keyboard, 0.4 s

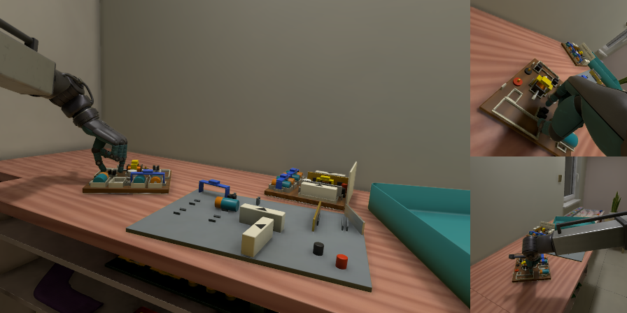R -325 200 803, -1 100 -1, 99 1 16, 12, tips 15 24 121, 15 69 123, 7 33 79, -8 29 72, -17 30 63. Base. Camera 244, 1 18 98, 100 -6 0

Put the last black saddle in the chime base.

> d38 r39 s16 e3 x1 thumb 0 1 -1 middle 0 1 4 ring 0 1 1 little 0 1 2
